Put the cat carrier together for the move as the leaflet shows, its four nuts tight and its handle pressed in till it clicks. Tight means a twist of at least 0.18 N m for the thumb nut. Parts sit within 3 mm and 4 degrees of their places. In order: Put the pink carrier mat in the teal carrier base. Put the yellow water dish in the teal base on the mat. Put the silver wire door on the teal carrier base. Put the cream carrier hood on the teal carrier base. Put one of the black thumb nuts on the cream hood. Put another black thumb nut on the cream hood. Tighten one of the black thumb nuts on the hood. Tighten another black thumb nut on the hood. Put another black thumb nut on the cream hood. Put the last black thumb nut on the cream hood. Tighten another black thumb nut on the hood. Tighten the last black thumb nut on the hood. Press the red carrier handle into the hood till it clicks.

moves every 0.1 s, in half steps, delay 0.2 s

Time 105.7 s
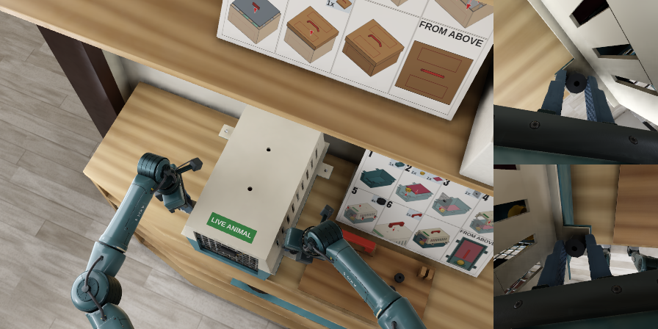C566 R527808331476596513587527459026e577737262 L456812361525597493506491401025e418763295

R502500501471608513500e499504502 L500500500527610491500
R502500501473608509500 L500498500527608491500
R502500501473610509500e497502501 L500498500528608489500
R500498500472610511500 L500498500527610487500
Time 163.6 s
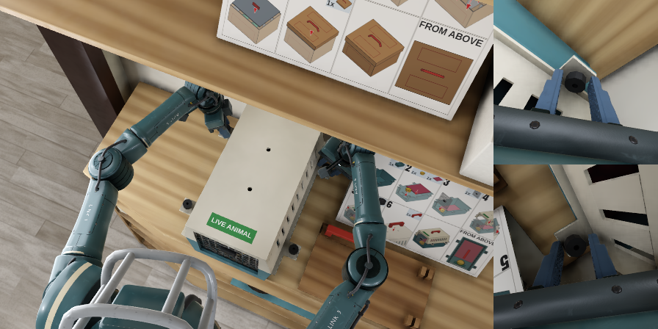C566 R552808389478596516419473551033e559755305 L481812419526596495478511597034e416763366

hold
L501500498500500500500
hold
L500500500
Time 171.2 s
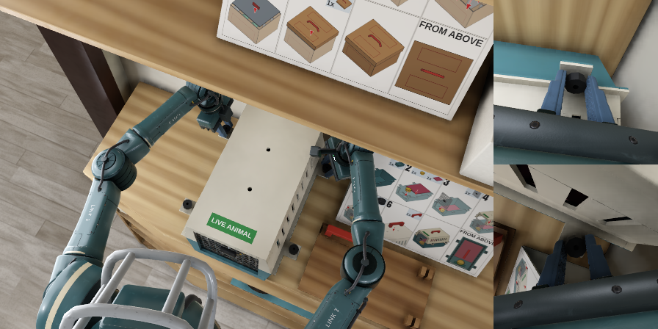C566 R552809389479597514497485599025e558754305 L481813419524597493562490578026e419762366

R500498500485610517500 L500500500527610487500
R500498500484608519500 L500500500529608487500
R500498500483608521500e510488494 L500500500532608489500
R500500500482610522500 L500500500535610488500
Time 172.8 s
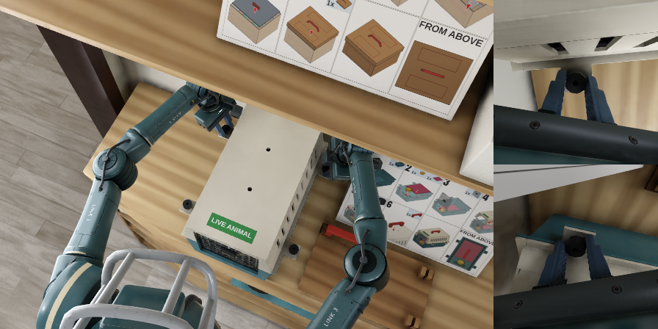C566 R552809389481597516481513403025e558747305 L481813419524597492421515440026e420762366

R500500500480608522500 L502500501530606488500
R500500500480608522500 L500500500533608487500
R500498500480602522500 L500500500532602489500
R500498500487562513500 L502500501519562494500
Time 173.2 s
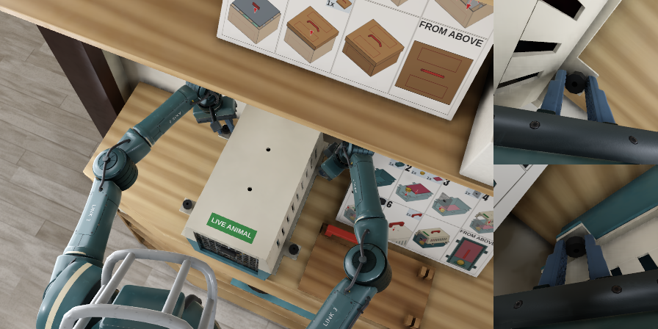C566 R552809389480596519415493448025e559746304 L481812419526596493406527521026e418762366

L502500501505522498500
L502500501503504499500
R500500500499500502500
hold
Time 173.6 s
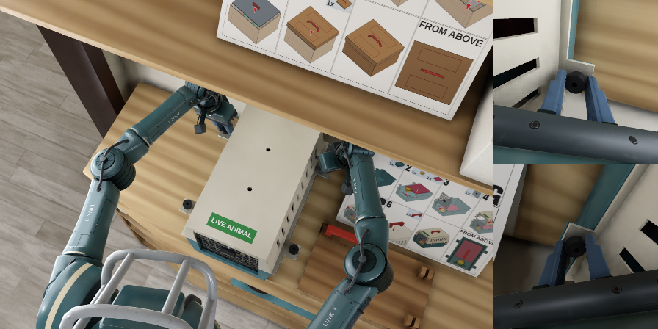C566 R552809389480596519405486473025e559745304 L481812419526596493416526548026e418762366

R500500500502492501510 L500500500497492501510
R500500500508456493509 L500500500485454504508
R500500500515416483500 L500500500472414506500
R500502500520396478500 L500502500469398509500
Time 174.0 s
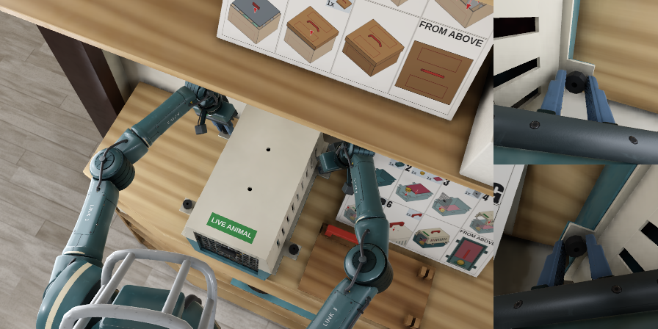C566 R552808389480596518409489460034e559746304 L481812419526596493410527534034e418762366

R500500500519392480500 L500502500470394512500
R501500498519392480500 L501502498471390513500
R500500500521390481500 L501500498472390511500
R500500500522392482500 L500500500474392507500
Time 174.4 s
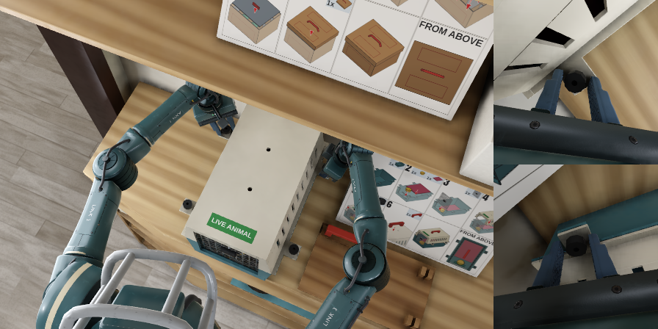C566 R552809389481597516466509406034e558748305 L481813419524597492413518454034e420762366

R500500500527392482500 L500500500475390505500
R500500500529394481500 L500500500475392505500
R500500500530394479500 L499500502473390505500
R500500500525396477500 L499500502471392504500
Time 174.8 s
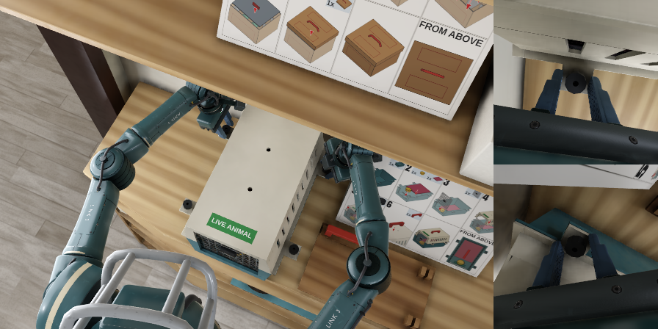C566 R552809389481596520546526415034e561749303 L481812419525597494475501403034e417762366

R499500502521394475500e500500500 L500500500470394503500
R499500502521392477500 L500500500467392504500
R500500500521394479500 L500500500466392505500
R501500498521394481500 L501502498466394510500
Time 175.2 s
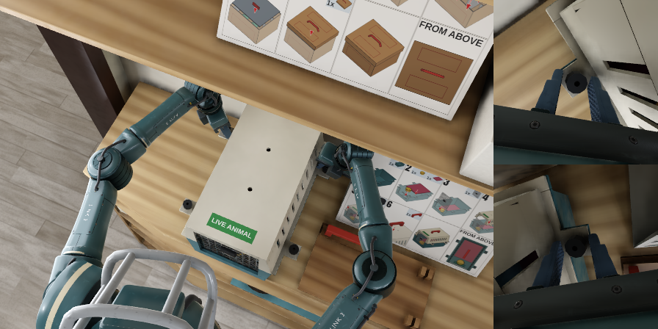C566 R552809389482596521595523480034e562750302 L481812419527596495553480418034e416762366

R500500500519392480500 L501500498466394510500
R500500500518392478500 L500500500466392510500
R500500500518394478500 L500502500468394511500
R500500500516394481500 L501500498470394512500
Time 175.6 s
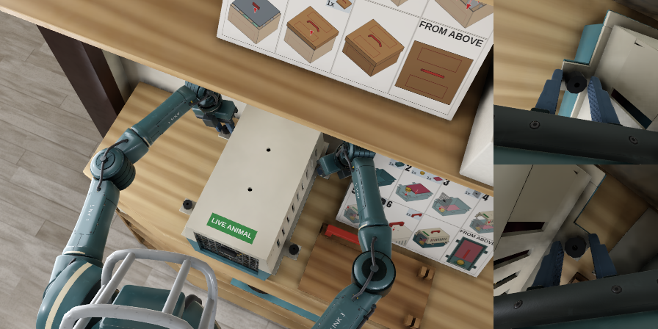C566 R552809389480596519581505558034e562752303 L481812419526596492596473489034e419762366

R500500500515392483500 L501500498472392511500
R499500502517390484500 L500500500474390512500
R500500500519392485500 L499502502473392509500
R500500500522392487500 L502500501475392505500
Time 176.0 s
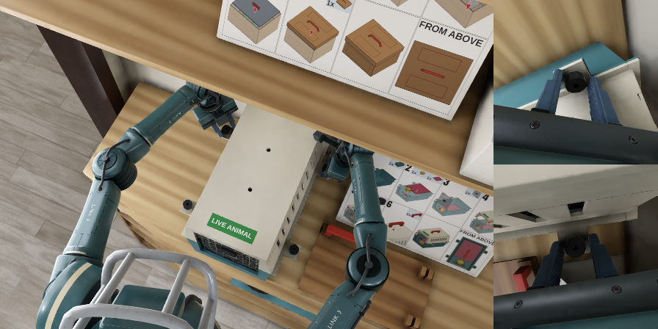C566 R552809389479597515513488598034e559754305 L481813419524597493574486566034e419761366

R502500501524392487500 L500500500473390505500
R500500500527392487500 L500500500471390504500
R500500500525400486500 L500500500473400505500
R500500500516438490500 L500500500483438503500
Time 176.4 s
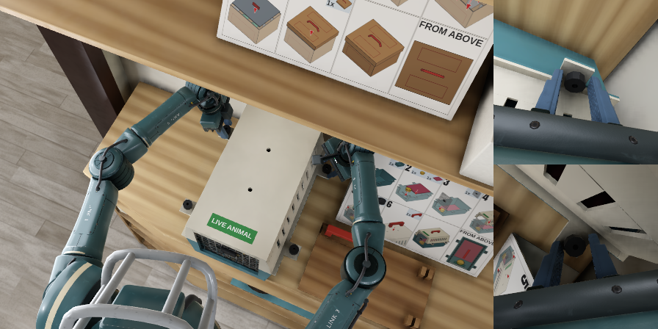C566 R552809389478596515437474573034e558755305 L481813419526596495501505600034e417762366

R500500500506478496500
hold
L500500500500500500500
hold
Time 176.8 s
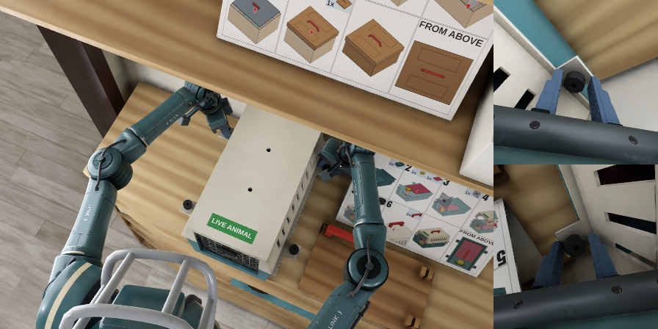C566 R552809389478596516418473551034e559756305 L481813419527596495473512596034e416762366

hold
R500500500487546507486 L500500500512546499486
R500500500475590514500 L500500500524592496500
R500500500473604513500e492488507 L501500498527606495500e504500497
R499500502476606513500 L497500501527606495500
R499498502478610513500 L499500502528608494500
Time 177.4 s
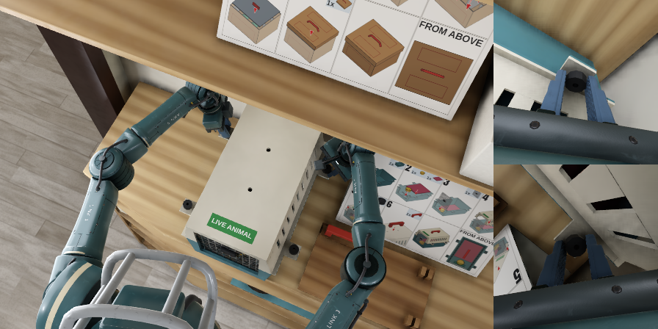C566 R552809389478597514458478588027e558755306 L481813419526596494526499596026e418762366

R500498500479608514500 L501500503529608492500
R500498500481608515500 L501500503528608489500
R500500500483608516500 L501500503529610487504
R499500502484610519500 L501500503531610487500
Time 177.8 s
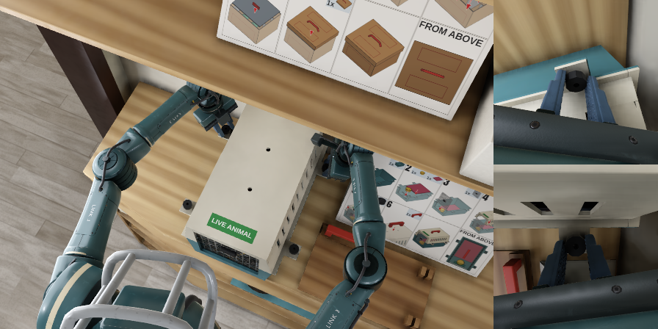C566 R552809389480597516538493592025e559753305 L481812418524597491587482545027e420761366

R499500502483610521500 L501500503533608487500
R500500500482606522500 L501500503533606487500
R500500500481608524500 L502500501533610487500
R500500500480608522500 L502500501534608490500
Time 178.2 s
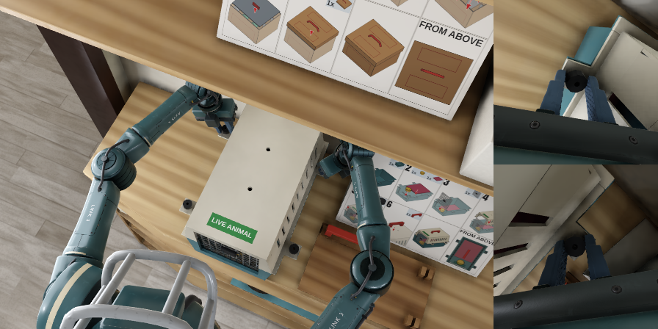C566 R552809389480596520593511536025e562752302 L481813419526596493589474463027e418762366

R500500500479610521500e499482497 L502500501535608493500
R501502498479608523500 L502500501532608494500
R501502498480608526500 L502500501531610495500
R501502498476606526500 L503500499530608495500
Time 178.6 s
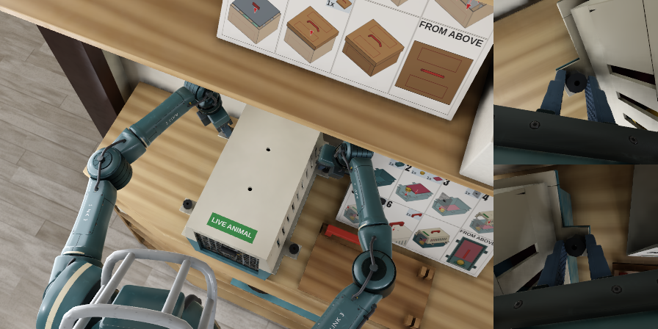C566 R552808389482596522585526455026e562749302 L481813419526596495530487406026e416762366

R501502498471606523500 L503500499528608494504
R501502498470606521500 L501500498527608495500
R501502498471608519500 L500498500527610495500
R501502498475608519500 L500498500527610491500
